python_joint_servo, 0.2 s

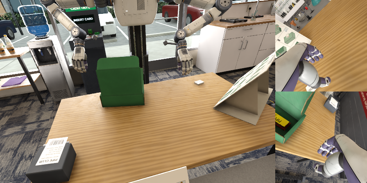R joints 66 93 -113 136 16 -44 77, 324 -349 175, -9 0 -100, 100 0 -9, 29, tips 15 25 124, 21 69 125, 4 69 126, -12 69 121, -27 71 109. L joints 28 73 -88 134 -6 -66 100, 324 277 119, 0 0 -100, -99 -17 0, 57, tips 15 -11 125, 21 -83 126, 4 -83 126, -13 -83 122, -28 -85 109. Torso joints 865. Base. Camera 1212 26 528, -85 -4 -53, -1 100 -7
right.servo_j([1.149, 1.629, -1.975, 2.367, 0.279, -0.768, 1.342])
right.gripper.move(0.029)
right.move_thumb(0.015, 0.025, 0.124)
right.move_index(0.021, 0.069, 0.125)
right.move_middle(0.004, 0.069, 0.126)
right.move_ring(-0.012, 0.069, 0.121)
right.move_little(-0.027, 0.071, 0.109)
left.servo_j([0.496, 1.275, -1.529, 2.334, -0.112, -1.158, 1.748])
left.gripper.move(0.057)
left.move_thumb(0.015, -0.011, 0.125)
left.move_index(0.021, -0.083, 0.126)
left.move_middle(0.004, -0.083, 0.126)
left.move_ring(-0.013, -0.083, 0.122)
left.move_little(-0.028, -0.085, 0.109)
torso.move(0.865)
base.move(0.000, 0.000, 0.000)

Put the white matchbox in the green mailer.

right.servo_j([1.149, 1.628, -1.975, 2.366, 0.279, -0.768, 1.342])
right.move_thumb(0.015, 0.025, 0.125)
right.move_index(0.021, 0.069, 0.126)
right.move_ring(-0.012, 0.070, 0.121)
left.servo_j([0.449, 1.395, -1.509, 2.311, -0.132, -1.083, 1.868])
left.move_ring(-0.013, -0.084, 0.122)
